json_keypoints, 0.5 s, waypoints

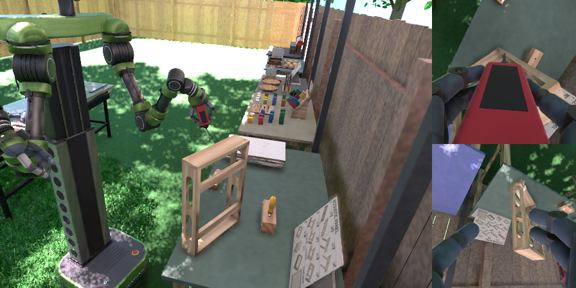R 451 -475 1371, 39 42 -82, -77 63 -5, 55, tips 0 -37 145, 12 35 146, -12 36 147. L 614 199 1345, 17 25 -95, 73 62 29, 35, tips 0 25 144, 12 -27 146, -12 -27 146. Base. Camera 1229 -900 1867, -39 80 -46, 88 47 6
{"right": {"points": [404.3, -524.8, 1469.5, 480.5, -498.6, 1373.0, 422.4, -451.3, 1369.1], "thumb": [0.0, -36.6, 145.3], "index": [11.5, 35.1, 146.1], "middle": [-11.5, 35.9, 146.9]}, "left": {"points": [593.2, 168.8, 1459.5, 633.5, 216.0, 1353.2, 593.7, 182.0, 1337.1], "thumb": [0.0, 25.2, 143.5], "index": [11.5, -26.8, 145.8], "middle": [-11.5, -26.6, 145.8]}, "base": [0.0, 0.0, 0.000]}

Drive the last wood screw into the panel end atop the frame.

{"right": {"points": [403.8, -525.0, 1469.2, 480.2, -499.0, 1372.8, 421.9, -451.4, 1368.8], "thumb": [0.0, -36.4, 144.6], "index": [11.5, 35.5, 146.2], "middle": [-11.5, 35.8, 147.0]}, "left": {"points": [551.2, 339.8, 1341.7, 579.3, 386.8, 1233.2, 556.5, 356.3, 1221.3], "thumb": [0.0, -15.6, 121.0], "index": [11.5, 8.5, 131.6], "middle": [-11.5, 8.7, 131.4]}, "base": [0.0, 0.1, 0.000]}
